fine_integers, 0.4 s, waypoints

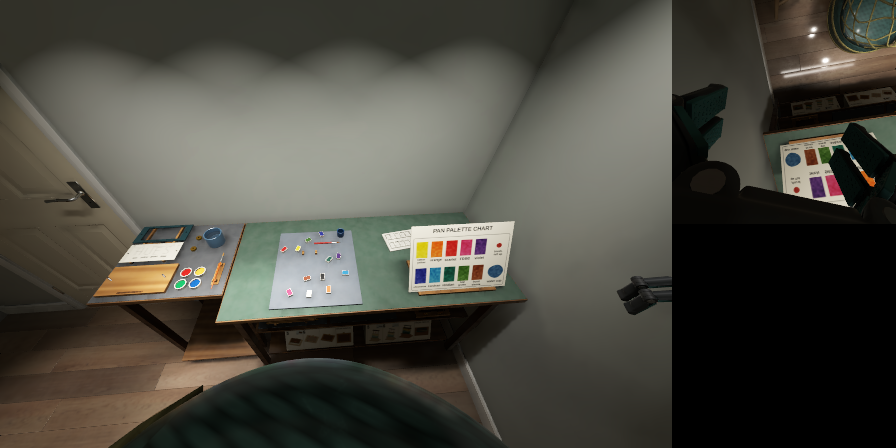R 549 -493 398, 0 0 -100, 0 100 0, 112. Camera 126 30 829, 67 27 -69, 38 -93 0
54887,-49257,39772,-8,31412,39,11191

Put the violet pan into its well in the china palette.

60780,-42528,39772,-1792,31370,49,11194
